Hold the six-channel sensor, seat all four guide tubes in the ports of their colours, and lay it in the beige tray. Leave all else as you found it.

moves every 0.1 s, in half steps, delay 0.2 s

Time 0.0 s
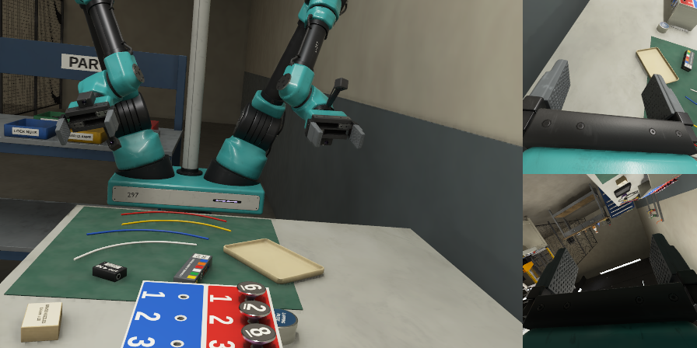C511 R413541517513538409596474503094 L554534535527530409404502472094

hold
R506500496502490506500
R516502491509474518495
R529504482512458531500
R545506474514442541496
R558508463513430547500
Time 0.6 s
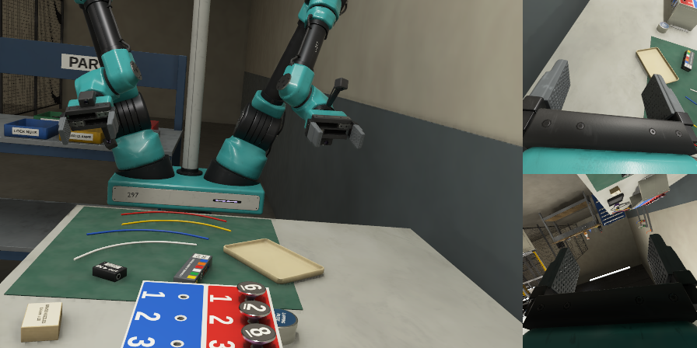C511 R416541516521544413597482515089 L554534535527530409404502472094

R570508452511424550495
R575510446520432539500
R575510448535452520500
R577510446529456521495
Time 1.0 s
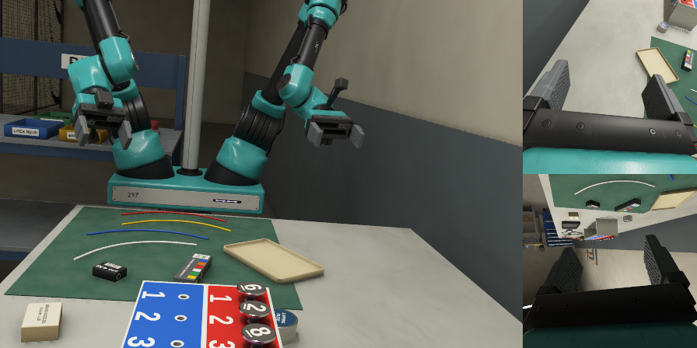C511 R430543507543563435577511562080 L554534535527530409404502472094

R581510444502442532500
R579512440482432541496
R577514438474428543500
R575518438474428541495
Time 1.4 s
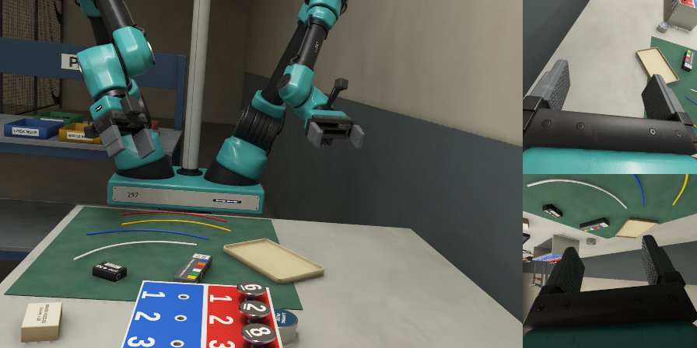C511 R447545494547579462543517589071 L554534535527530409404502472094

R575520436476428543500
R573520436476432543495
R575524436476432543500
R573528438476434545496
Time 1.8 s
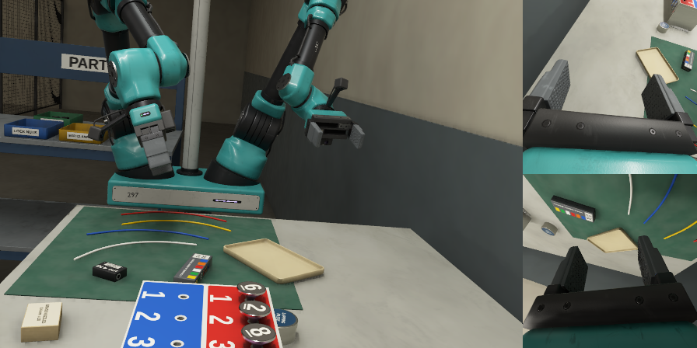C511 R464549481538588470482539590062 L554534535527530409404502472094

R569532438478438545500
R569538438480438547495
R563544443482440547500
R554546451484444547500
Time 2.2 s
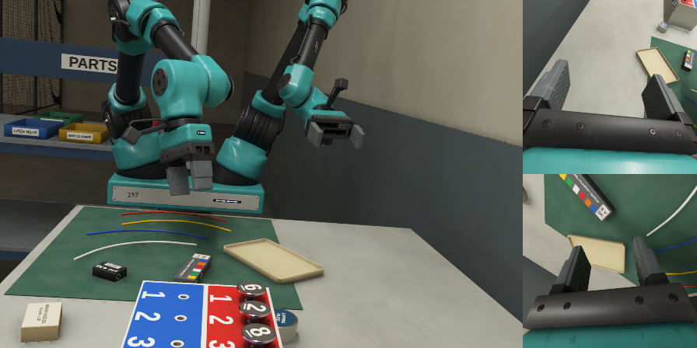C511 R478554469524593470434538565057 L554534535527530409404502472094

R538546462488450547500
R523540475492460540500
R509532487497476526500
R502520496499488514500
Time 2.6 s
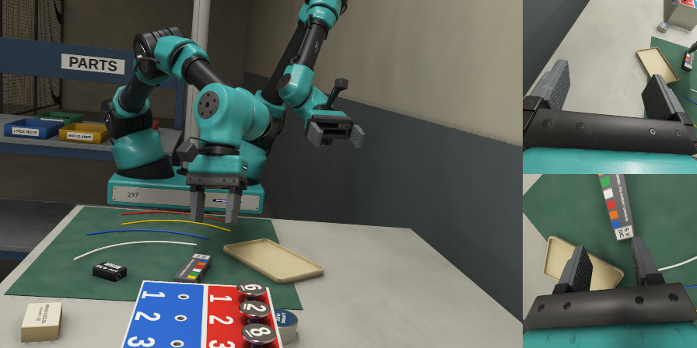C511 R490565457501594466403509522052 L554534535527530409404502472094

hold
hold
hold
R492500500500500500496
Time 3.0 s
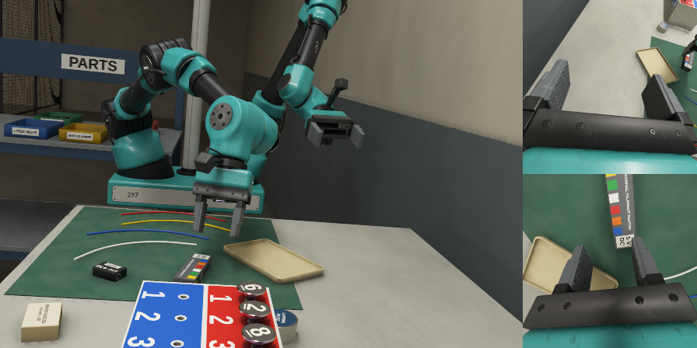C511 R491569456495593464401500514052 L554534535527530409404502472094

R484504501500502500500
R476518501
R476534503500502500500
R484546503
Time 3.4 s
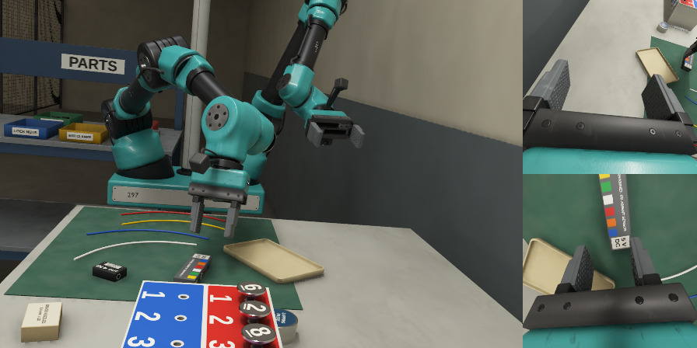C511 R488569457494593464401500514048 L554534535527530409404502472094

R494550502
R498540500
R500524500
R500510500
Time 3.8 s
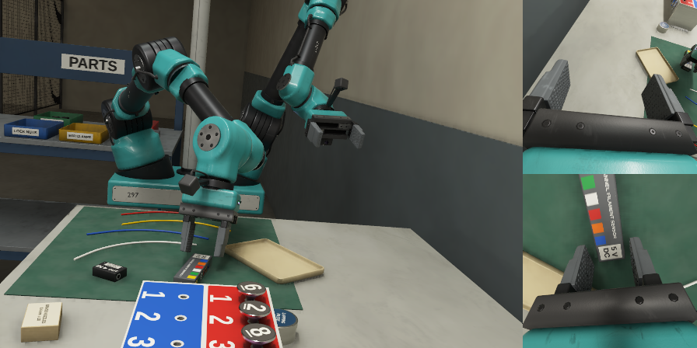C511 R486578457494593464401499515048 L554534535527530409404502472094

hold
R500500500
hold
R500500500500500500460
R500500500500500500460
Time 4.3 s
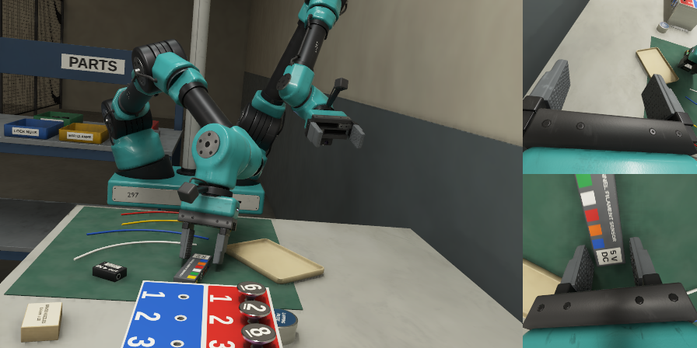C511 R485581457494593464401500515048 L554534535527530409404502472094

R500500500500500500460
R500500500500500500465
R500498500 L500500500502502498500
R498486500 L494502498509512487500
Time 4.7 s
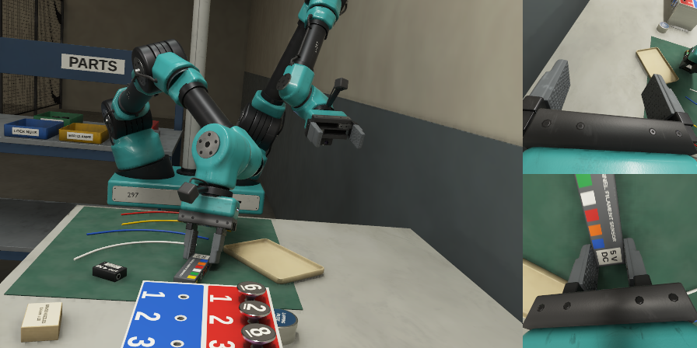C511 R485581457494593464401500515034 L554534535527530409404502472094

R494472502502498498500 L488502495517526475494
R482460505504486498500 L477502489526540461500
R470456506506470496500 L471504487530552452492
R464462506508456492500 L467504488526554453500
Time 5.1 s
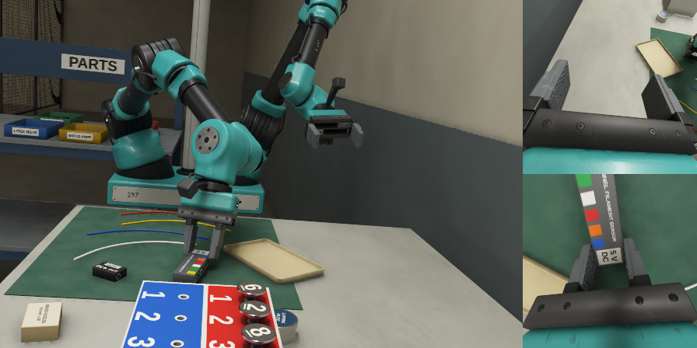C511 R485579457495593465401500515034 L552534535521534408402513482091

R464472510509444489500 L465504486522550457500
R462480510507440490500 L461504484520550461495
R460482510503440488500 L457506480518552461500
R456482510501438486500 L455508478516554461494
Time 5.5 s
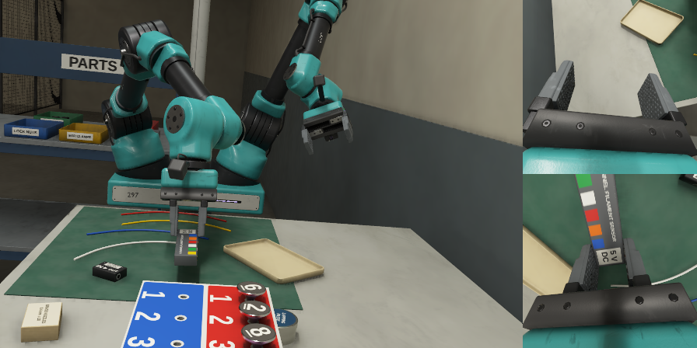C511 R478570459510595470402505483034 L545535532501549413415546525083

R454484510499438484500 L453508480521550475500
R452488511495438482500 L451508483532540494500
R447488513493438482500 L449510481536532504495
R441488513489440481500 L449510479522540493500
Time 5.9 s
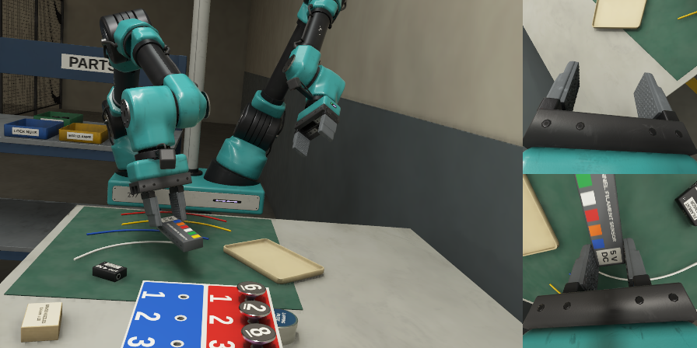C511 R469567461532593481421514440034 L536537527483563425446558561072

R435490515487440477500 L451510477503554474500
R425490516485440475500 L451510477492562464494
R413492519481440473500 L449512475488566463500
R403492521478442471500 L445516473486570461494
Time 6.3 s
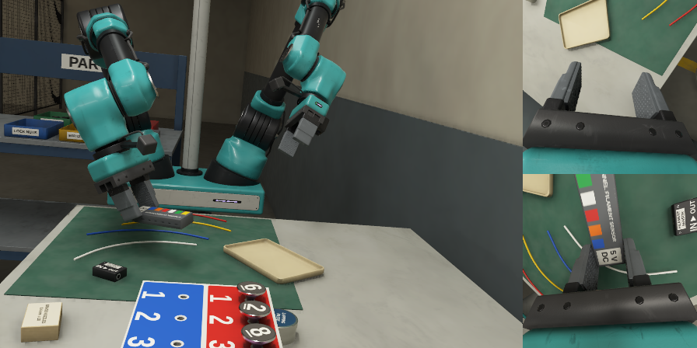C511 R456564464552585492459517410034 L525539522468577444474549583067

R407494519481454473500 L442520471484574461500
R421498516487468481500 L442522471484578461495
R442500511491480488500 L442522471484580461500
R462500506494488492500 L444524471484580461494
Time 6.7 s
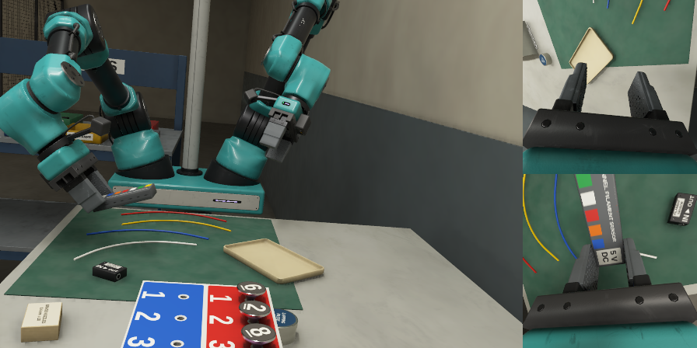C511 R436562468568573504501505400034 L513543516465582455535556575055

R484500503498494496500 L446528471486580465500
L444530471486582465495
L446530473486580467500
L446534473486582469494
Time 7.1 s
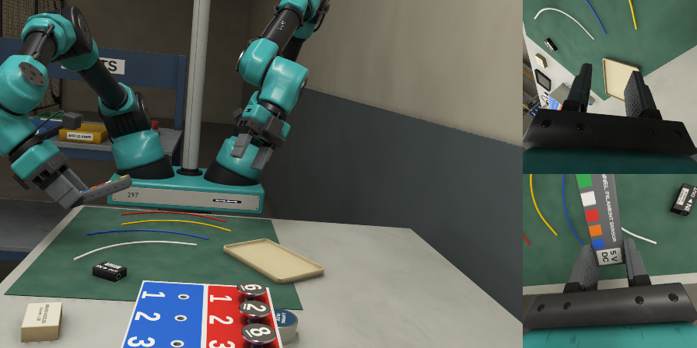C511 R427562469572569508511500401034 L501548509466588468585544531044

L450538473488582471500
L451538475488582471495
L455542474491582472500
L457544476493580474494
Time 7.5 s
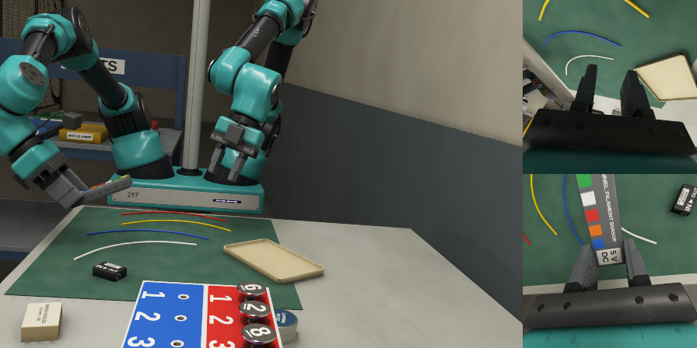C511 R428562469572569508512500401034 L489556503472594479593521469033

R498500500 L459546478495582474500
L465546480495582476494
R500500500 L471546483497582476500
L479540489501578478500
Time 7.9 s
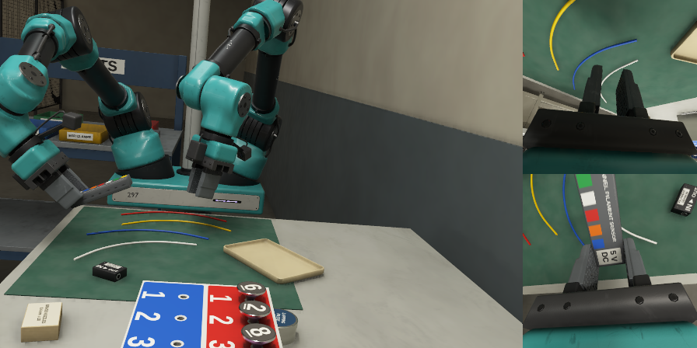C511 R427562469572569508511500401034 L480565497482598489558502419022

L488534495503574480500
L494528496503564484500
L496520498503546488500
L498514500504526494500
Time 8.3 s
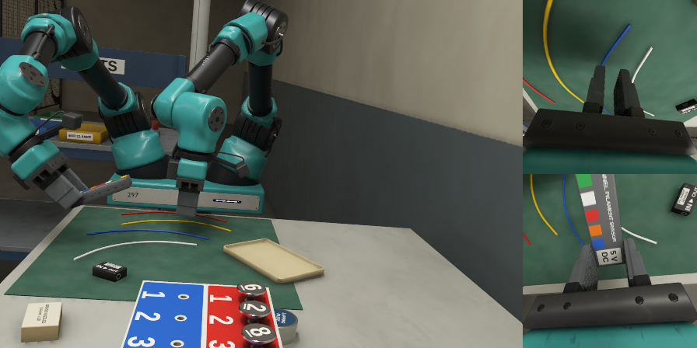C511 R427562469572569508511500401034 L475574495494600497501497400016

L500506500502510498500
hold
hold
L498486502
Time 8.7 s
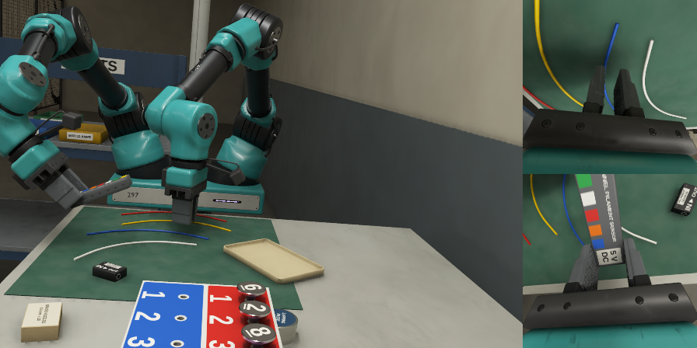C511 R427562469572569508511500401034 L474578494500600500477500403016

L500470506498500500500
L517452515492500500500
L539440524486500499500
L568442534478500499500
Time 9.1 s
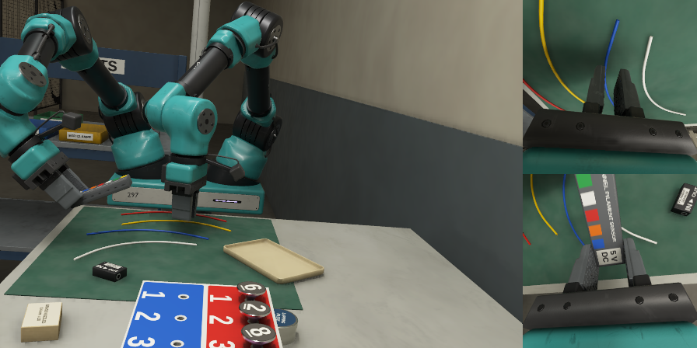C511 R427562469572569508512500401034 L474574495500600500477500403016

L594456543472500499500
L609470546474500499500
L611480548478500499500
L598490543484500499500
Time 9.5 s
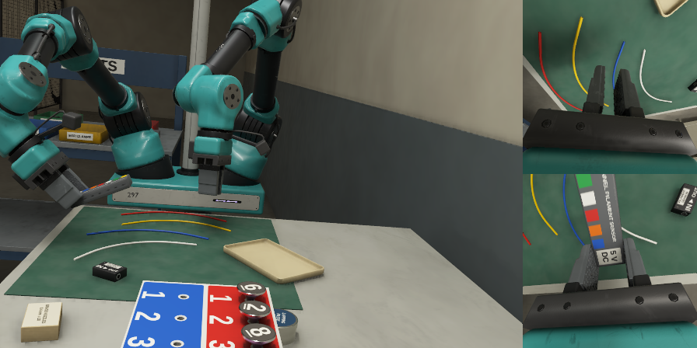C511 R428562469572569508512500401034 L488563502501599484477484404016

L584496536490500499500
L561498525
L539498516498500500500
L516500507498500500500
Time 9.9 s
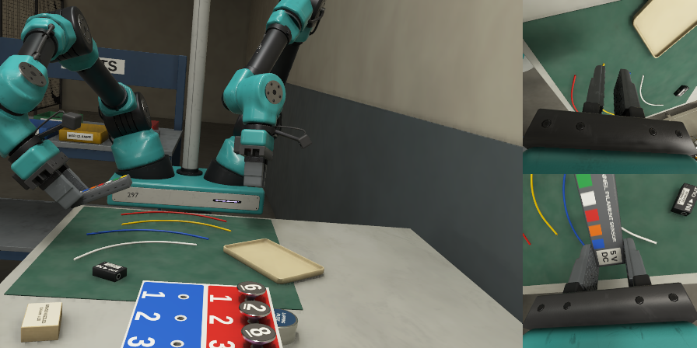C511 R427562469572569508511500401034 L508560511502596472477473407016

hold
hold
hold
L494490502
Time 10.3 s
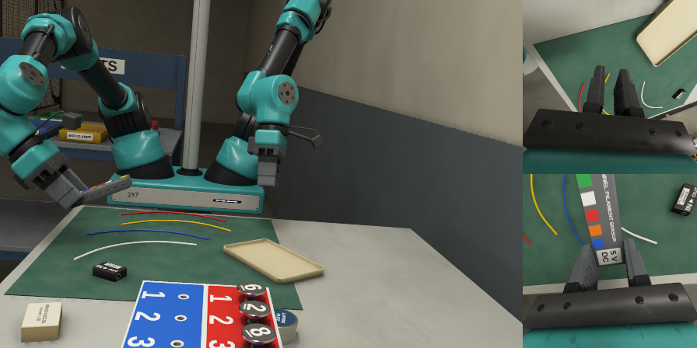C511 R427562469572569508511500401034 L515560515502595470477471407016

L486482503
L466478496506500500500
L443482487512500499500
L422496472516500501500
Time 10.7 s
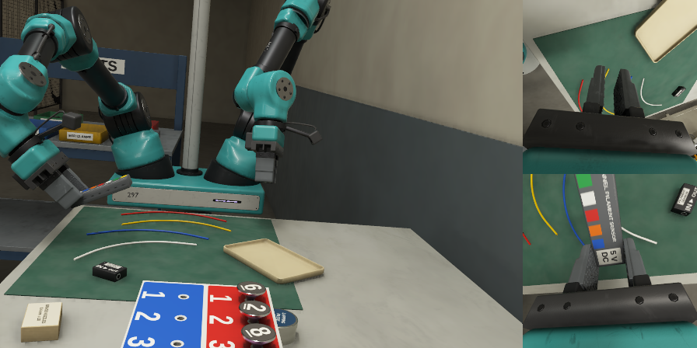C511 R427562469572569508512500401034 L513557515502596471477472407016

L410514461520500501500
L406528455522500501500
L411538453520500501500
L415550452518500501500
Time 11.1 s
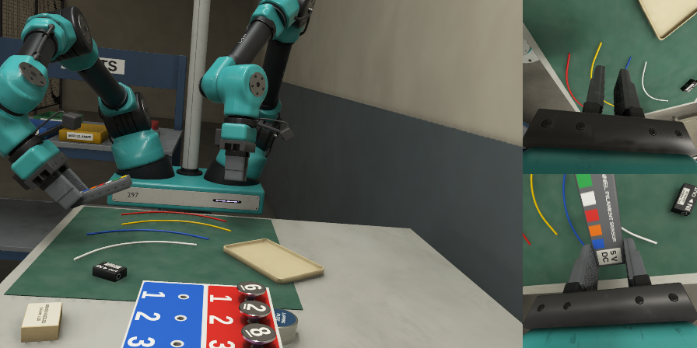C511 R427562469572569508511500401034 L495558508501599484477484404016

L422558456518500501500
L442558467512500501500
L461556476508500500500
L479542485
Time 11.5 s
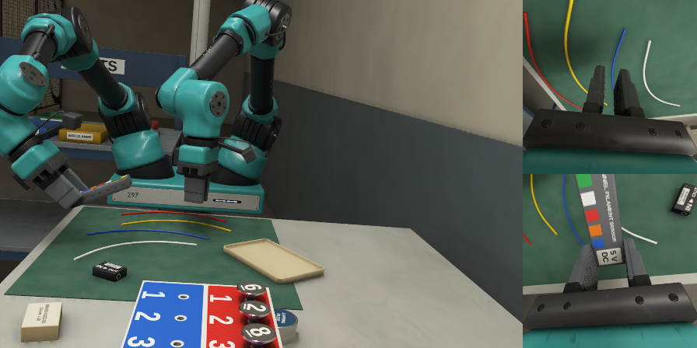C511 R427562469572569508511500401034 L477569497500600498477498403016

L492530494
L500514498
hold
hold
